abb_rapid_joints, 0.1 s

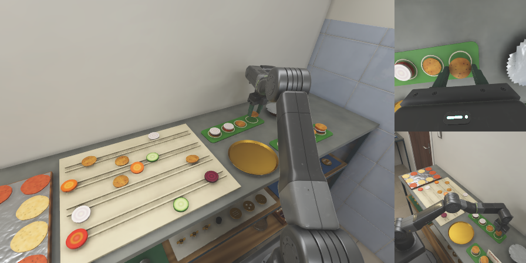R joints 30 66 31 3 78 -30, 678 -419 55, 10 0 -100, 0 -100 0, 54. Torso joints 411. Base. Camera 44 319 601, 69 -41 -60, -49 -87 3
MoveAbsJ [30.0,65.7,30.9,2.9,78.3,-30.3], vmax, fine, tool0;
g_MoveTo 54.1;
Set_torso [410.9];
Set_base [0.0,0.0,0.0];

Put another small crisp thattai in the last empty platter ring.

MoveAbsJ [29.9,66.3,30.7,2.9,77.9,-30.3], vmax, fine, tool0;
g_MoveTo 52.1;
